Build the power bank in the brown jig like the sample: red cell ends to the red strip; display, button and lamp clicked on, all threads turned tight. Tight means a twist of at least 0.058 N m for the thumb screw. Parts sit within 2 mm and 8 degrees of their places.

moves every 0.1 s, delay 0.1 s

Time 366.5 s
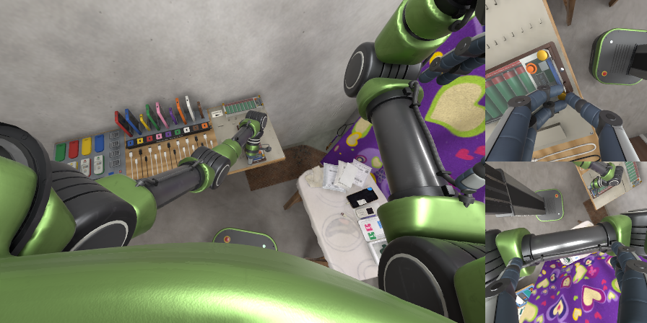C566 R558548283500600500517500599126t500425646i512574647m488574647e564573328 L507728354500600499455499411000t500507644i512487647m488495646e474634304 E510566

L498499500500564501500i500511496
L498499500500564500500
L498499500500564500500t500494497i500508497m500503498
L498498500500564500500
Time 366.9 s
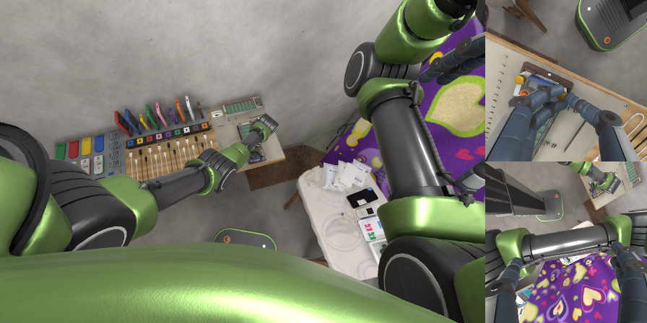C566 R558548283500600500517500599126t500425646i512574647m488574647e564573328 L507728355499600499410499457000t500507644i512488647m488496645e477636299 E510566

L499499500501564500500
L500499500501561500500
L500498500501550501500
L500498499501537501500
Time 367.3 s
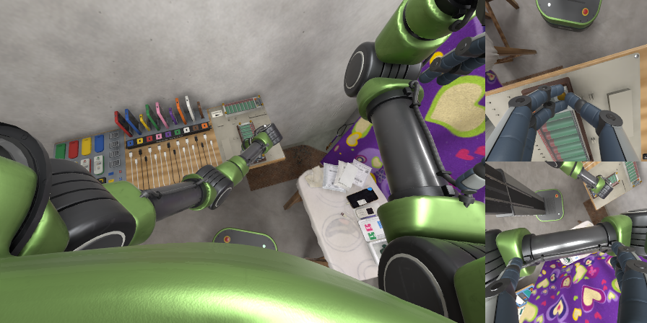C566 R558548283500600500517500599126t500425646i512574647m488574647e564573328 L507728356499600499403499525000t500507644i512488647m488496644e473643288 E510566

L500498498501527500500
L501499498501523499500
L501499498501522499500
L501499499501522499500
